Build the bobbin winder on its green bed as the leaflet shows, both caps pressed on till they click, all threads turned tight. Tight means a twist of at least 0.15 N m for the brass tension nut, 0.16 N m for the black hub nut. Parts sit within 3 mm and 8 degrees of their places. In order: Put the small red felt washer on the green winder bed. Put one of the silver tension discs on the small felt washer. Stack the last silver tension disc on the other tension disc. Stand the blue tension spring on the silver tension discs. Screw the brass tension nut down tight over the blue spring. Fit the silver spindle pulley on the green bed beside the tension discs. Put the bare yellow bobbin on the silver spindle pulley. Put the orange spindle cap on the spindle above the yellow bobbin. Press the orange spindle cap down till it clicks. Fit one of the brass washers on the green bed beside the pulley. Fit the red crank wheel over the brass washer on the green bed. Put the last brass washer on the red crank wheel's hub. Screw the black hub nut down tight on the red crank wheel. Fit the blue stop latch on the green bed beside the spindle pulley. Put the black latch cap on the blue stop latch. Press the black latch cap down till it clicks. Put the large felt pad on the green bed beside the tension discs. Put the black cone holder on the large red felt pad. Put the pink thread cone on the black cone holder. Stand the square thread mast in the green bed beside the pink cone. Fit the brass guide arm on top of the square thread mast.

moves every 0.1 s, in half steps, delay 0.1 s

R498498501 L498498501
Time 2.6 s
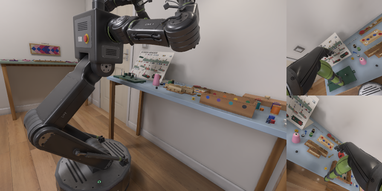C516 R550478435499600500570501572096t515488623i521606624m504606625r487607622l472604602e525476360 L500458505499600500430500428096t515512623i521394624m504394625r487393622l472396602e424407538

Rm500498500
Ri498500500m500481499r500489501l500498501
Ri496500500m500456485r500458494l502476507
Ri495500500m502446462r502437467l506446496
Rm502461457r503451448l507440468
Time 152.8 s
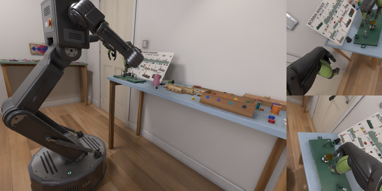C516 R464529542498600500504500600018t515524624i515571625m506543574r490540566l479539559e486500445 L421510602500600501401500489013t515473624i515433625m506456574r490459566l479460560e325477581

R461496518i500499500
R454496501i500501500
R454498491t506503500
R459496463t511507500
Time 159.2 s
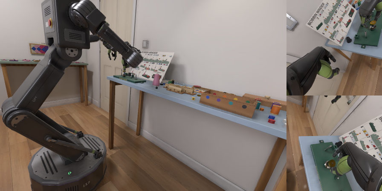C516 R457529544499600499504501600024t510518625i515569625m506543574r490540566l479539559e484500451 L421510602500600501401500490013t515473624i515433625m506456574r490459566l479460560e325477581

R516498478t505506500
Rt501502500
Rt499500500
R500498497t498499500
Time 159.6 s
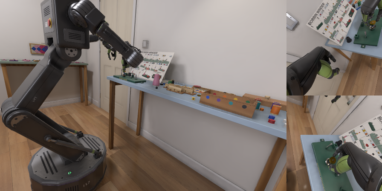C516 R459529541499600500504500600017t516525625i516570625m506544574r490540566l479539559e485500448 L420510602500600501401500489013t515473624i515433625m506456574r490459566l479460560e325477581

Rt499499500
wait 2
Rt500496500i500505501m500500504
Rt500485502i502517502m499505523
Rt500473501i505526501m499528544
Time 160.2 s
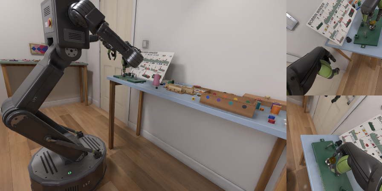C516 R459529541499600500505500600019t515523625i516571626m506543575r490540566l479539559e485500448 L420509602500600501401500489013t515473624i515433625m506456574r490459566l479460560e325477581

Rt500470498i507527498m501552543
Rt500479496m501551524
Ri503509498
Rm500517500
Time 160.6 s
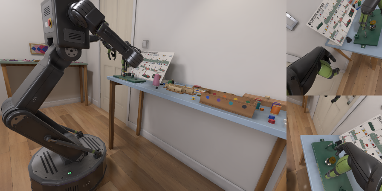C516 R459529541499600500505500600082t515494625i522601626m506581624r490540566l479539559e485500448 L420510602500600501401500489013t515473624i515433625m506456574r490459566l479460560e325477581

Rt500499500
hold
Rt500506502i500497501m500496500
R500496497500494500500t500514502i500488501m500488500
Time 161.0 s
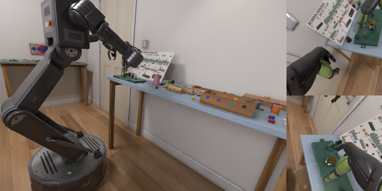C516 R459529541499600500505500600096t515487623i523604625m506606625r490540566l479539559e485500448 L420510602500600501401500489013t515473624i515433625m506456574r490459566l479460560e325477581

R500496497500486500500t500511501m500488500
R500496497500482500500t500510500i501491499m500488500
R499498496501482502500t500508499i501492499m500488500
R500498497501482502500t500510500i500490500m500488500
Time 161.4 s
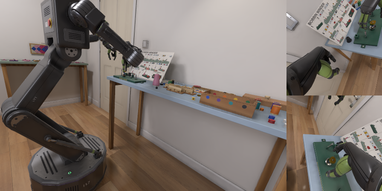C516 R459529541499600499496500600076t515501625i523591626m506593625r490540566l479539559e486499447 L420510602500600501401500489013t515473624i515433625m506456574r490459566l479460560e325477581

R500498497500482500500t500511500i500488500m500488500
R500496497500482500500t500511500i500488500m500488500
R500498497500482500500t500510500i500494500m500495500
R500498497500482500500t500508500i500494500m500495500
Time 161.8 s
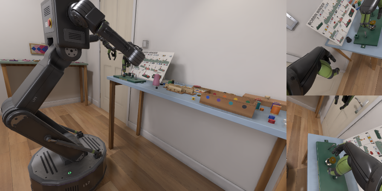C516 R459529541498600500482500598048t515514625i524577626m506577625r490540566l479539559e487497447 L420510602500600501401500489013t515473624i515433625m506456574r490459566l479460560e325477581

R500498497500482500500t500501499
R500498497500482500500t500501500
R500498497501482502500t500503499i500498499m500498499
R499498498501482502500t500501500i500500499m501500500
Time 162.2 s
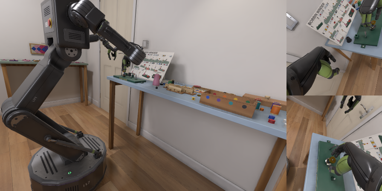C516 R459529541499600499468500595037t515520624i524571626m506572625r490540566l479539559e488496447 L420510602500600501401500489013t515473624i515433625m506456574r490459566l479460560e325477581

R500498497500482500500t500503500i500499500m500498500
R499498498500482500500t500507499i499497500m500496499r500500498l500500498
R499498498500482500500t500500501i500501500m500501500r500500501l500500501
R499496498500482500500t500498500i500502500m500502500r500500501l500500501
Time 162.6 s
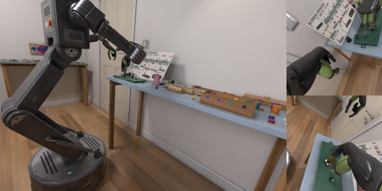C516 R459529541498600500456500590030t515524624i524570625m506570625r490540565l479539559e489495448 L420510602500600501401500489013t515473624i515433625m506456574r490459566l479460560e325477581

R500498497500482500500
R500498497500482500500
R500498497500482500500
R500498497501488502500
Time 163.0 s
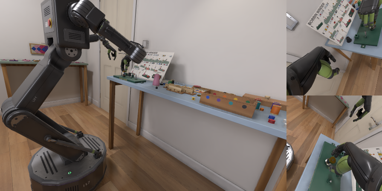C516 R459529541498600499443500582034t515522624i524571625m506571625r490540566l479539560e489494450 L420510602500600501401500489013t515473624i515433625m506456574r490459566l479460560e325477581

hold
hold
hold
Rt500504500i500496500m500496500
hold
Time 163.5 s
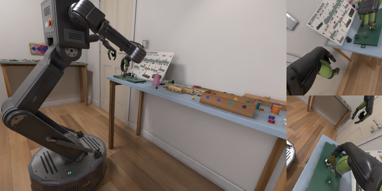C516 R459529541498600500439499579034t515522624i524571625m506571625r490540566l479539560e489493451 L420510602500600501401500489013t515473624i515433625m506456574r490459566l479460560e325477581

Rt500504500i500496500m500496500
Rt500503500i500496500m500496500
Rt500503500i500496500m500496500
Rt500503500i500498500m500496500
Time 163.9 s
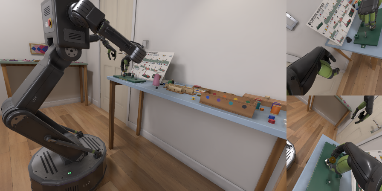C516 R459529541498600500439499579025t515527624i524567625m506567625r490540566l479539560e489494451 L420510602500600501401500489013t515473624i515433625m506456574r490459566l479460560e325477581

Rt500503500i500501500m500501500
Rt500499500i500499500m501500500
Rt500507498i499495499m500495498r500500499l500500499
Rt501518494i499489497m499490496r500500497l500500497
Rt503526490i498486495m499486494
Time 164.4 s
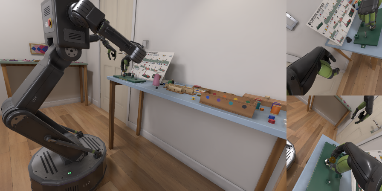C516 R459528541498600500439499579020t515530624i524565625m506565625r490540565l479539559e489493451 L420510602500600501401500489013t515473624i515433625m506456574r490459566l479460560e325477581

Rt502523492i498487496m500488496r500500497l501501497
R500498497t502517495i498491497m500492497r500500497
Rr500500497l501501498
Rr500500497l500500498
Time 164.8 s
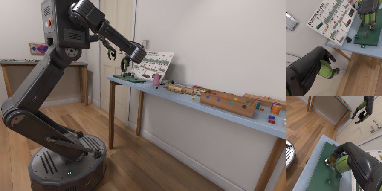C516 R459529541498600500439499579018t515531624i524564625m506563625r490540562l479540556e489494451 L420510602500600501401500489013t515473624i515433625m506456574r490459566l479460560e325477581

Rl500500498
R500498497500506497500r500501497l500500498
R500498497502520499500
R500498497500532500500l500501498
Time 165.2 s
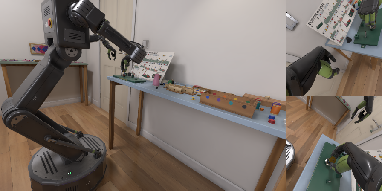C516 R459529541499600500442499582018t515531624i524564625m506563625r490541558l479540553e489494450 L420510602500600501401500489013t515473624i515433625m506456574r490459566l479460560e325477581

R500498497500536500500r499501498
R500498497502532499500t504518494i498490497m500491497
R500498497502524499500t505521493i498489497m500490496r500501499
R500498497501516502500t506523491i498487496m500489495r500501499
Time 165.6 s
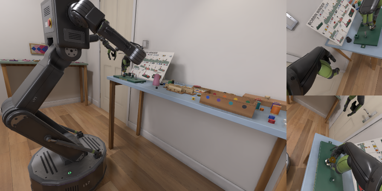C516 R459529541499600500464499593017t512531623i524564625m506563625r490542556l478541551e488495447 L420510602500600501401500489013t515473624i515433625m506456574r490459566l479460560e325477581

R500498497501512502500t507525491i498487496m499488495
R500498497500512500500
R499498498500512500500t508524491r500501500
R500498497500498500500
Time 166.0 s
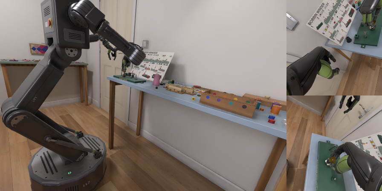C516 R459529541498600501473499596016t511532623i524563625m506563625r490543556l478541551e488496447 L420510602500600501401500489013t515473624i515433625m506456574r490459566l479460560e325477581

R500498497500494500500t510524491
hold
hold
hold
R500498497502514499500
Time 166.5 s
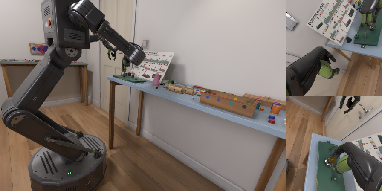C516 R459529541498600500471499596016t512532623i524564625m505563625r490543556l478541551e488496447 L420510602500600501401500489013t515473624i515433625m506456574r490459566l479460560e325477581

R499498498502528499500t510525490i497486495
R499498498501534502500
R499498498501534502500
R499498498500534500500
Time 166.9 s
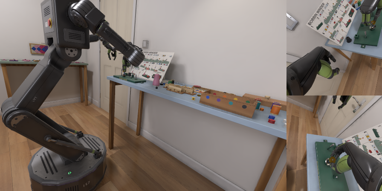C516 R459529541498600501490498600016t512532623i524563625m505563625r490543556l478541551e487498446 L420509602500600501401500489013t515473624i515433625m506456574r490459566l479460560e325477581

R499498498500532500500t512525490
R499498498500522500500
hold
hold
